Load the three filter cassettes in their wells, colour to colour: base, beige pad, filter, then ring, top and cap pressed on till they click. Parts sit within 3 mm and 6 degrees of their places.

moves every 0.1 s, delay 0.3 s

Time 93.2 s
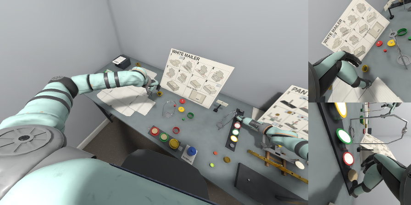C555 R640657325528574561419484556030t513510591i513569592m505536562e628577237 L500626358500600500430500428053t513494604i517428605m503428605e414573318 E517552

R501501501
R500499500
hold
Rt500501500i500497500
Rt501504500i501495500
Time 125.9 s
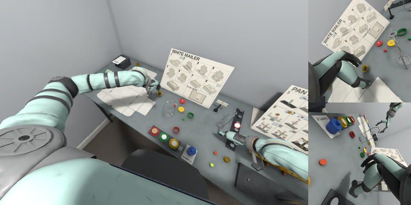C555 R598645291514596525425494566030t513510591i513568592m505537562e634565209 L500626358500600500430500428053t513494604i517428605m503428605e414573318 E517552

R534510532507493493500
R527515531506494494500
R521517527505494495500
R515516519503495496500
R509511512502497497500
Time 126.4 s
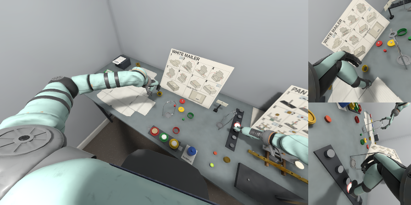C555 R623648303523589539417497556030t513510591i513568592m505537562e633571213 L500626358500600500430500428053t513494604i517428605m503428605e414573318 E517552

R503505505502499498500
hold
R499499499500500499500
hold
R499500501
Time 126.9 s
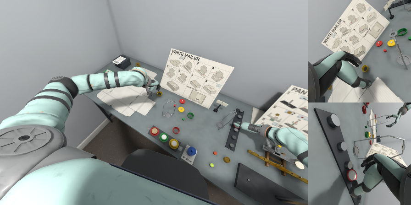C555 R631655312525586546413499549030t513510591i513568592m505537562e628584219 L500626358500600500430500428053t513494604i517428605m503428605e414573317 E517552

R500507505
R501513509e493511515
R501512508e494510514
R501508506e495508510
R501504503
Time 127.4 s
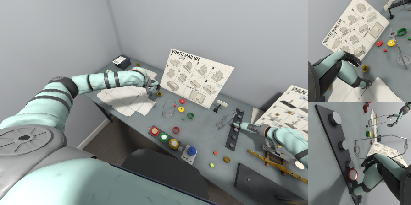C555 R631657314525585545413500549030t513510591i513568592m505537562e627586221 L500626358500600500430500428053t513494604i517428605m503428605e414573318 E517552

R500501501
hold
hold
Rt500502499i500497499
Rt500504499i500495499
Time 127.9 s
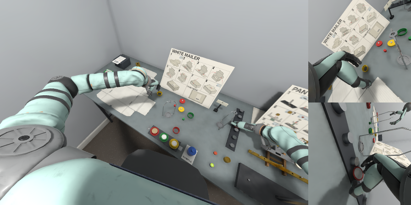C555 R632662317525585545413500549030t513510591i513568592m505537562e625589225 L500625358500600500430500428053t513494604i517428605m503428605e414573318 E517552

hold
Rt501505500i501495500
Rt501504500i501495500
hold
Rt500502500i500496501
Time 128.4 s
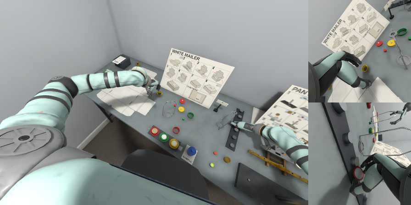C555 R632662317526585545413500549024t513513590i513564591m505537562e625589226 L500625358500600500430500428053t513494604i517428605m503428605e414573318 E517552

Rt500499500i500499500
Rt500501500i500497499m500500498
Rm500500497
Rt500504499i500496499
Rt500504499i501496499m500500497
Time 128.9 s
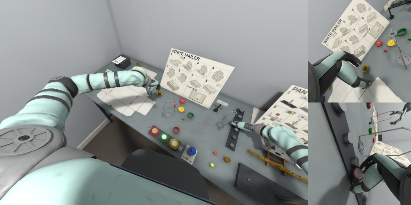C555 R632662317526585545413500549020t514515591i514560592m505537562e625589226 L500625358500600500430500428053t513494604i517428605m503428605e414573318 E517552

Rm500500497
Ri501495499
Rm500500497
R499498499
R497492497500501501500
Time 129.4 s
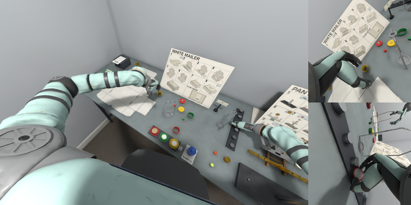C555 R632661317526585545413500549019t514517591i514559591m505537558e625589226 L500625358500600500430500428053t513494604i517428605m503428605e414573318 E517552

R494484493499502502500
R486476484497503503500
R478471474496505505500
R472473466495506506500
R468477462494506507500e512459478
R463483463494506508500e509461486
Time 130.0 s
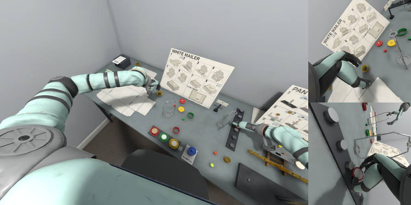C555 R629656313525587543415499552019t514517591i514560592m505537555e628583220 L500625358500600500430500428053t513494604i517428605m503428605e414573317 E517552

R458489469494506508500e506467497
R456494481493505508500e504479509
R454495492493505508500e501499507
R450497500493506508500e497522502
R447497505494507507500e493537502
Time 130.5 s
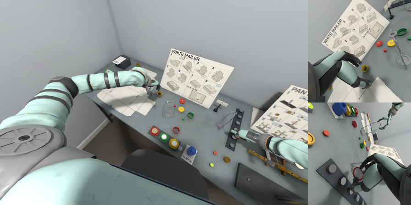C555 R611646295518593531422494563019t514517591i514560592m505537555e635562212 L500626358500600500430500428053t513494604i517428605m503428605e414573318 E517552

R446497507494507507500e489543506
R445497508494508507500e486545511
R445497509495508506500
R446497510495508506500
R446497509495508506500
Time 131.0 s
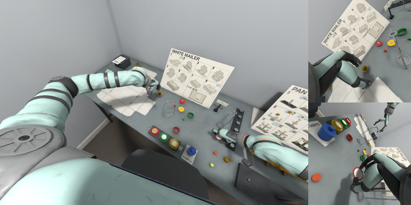C555 R584645294508598517431493572019t514517591i514560592m505537555e632573214 L500626358500600500430500428053t513494604i517428605m503428605e414573318 E517552

R445498508495508505500
R445499508495508505500
R446499508496508505500
R446499509496508505500
R446499509496508506500
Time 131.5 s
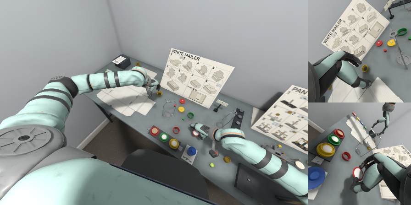C555 R554644299499600507444494582019t514517591i514560592m505537555e619597225 L500626358500600500430500428053t513494604i517428605m503428605e414573318 E517552

R446502508496508505500
R447505507496508505500
R451508507496508505500
R457512505497507504500
R466513504498506504500e471505508
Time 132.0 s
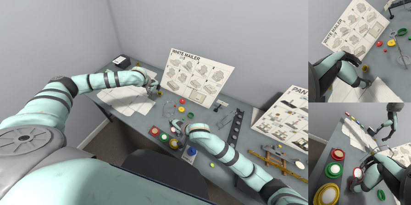C555 R524645304490599499458497591019t514517591i514560592m505537555e595614238 L500626358500600500430500428053t513494604i517428605m503428605e414573318 E517552

R476511503498504503500e483500509
R487506502499502502500e491500506
R496502500
hold
hold
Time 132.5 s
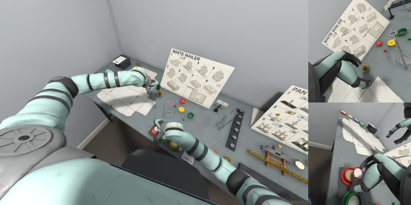C555 R502652308482598494469500595019t514517591i514560592m505537555e576620244 L501626358500600500430500428053t513494604i517428605m503428605e415573318 E517552

hold
R498503499
R497508498
R498509498
R500508499
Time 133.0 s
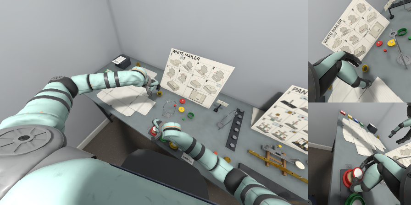C555 R501652308481598494470500595019t514517591i514560592m505537555e575620244 L500626358500600500430500428053t513494604i517428605m503428605e414573318 E517552

R500506499
R501503499
R502501499
R504500500i500496499
Rt500501500i500499500
